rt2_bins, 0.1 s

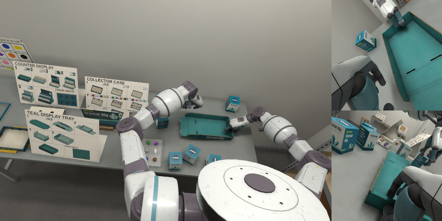R 670 -308 24, -6 12 -99, 0 99 12, 0, tips 23 42 132, 28 67 135, 9 56 76. L 785 -2 113, 15 28 -95, -28 93 23, 32, tips 24 -23 136, 23 -97 145, 8 -54 92. Base. Camera -90 224 1269, 58 -4 -81, 6 -99 9

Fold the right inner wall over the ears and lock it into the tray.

0 128 128 128 128 128 128 255 128 128 128 128 128 128 128 128 128 133 131 128 133 130 109 194 128 125 128 128 132 128 128 129 127 128 128 128
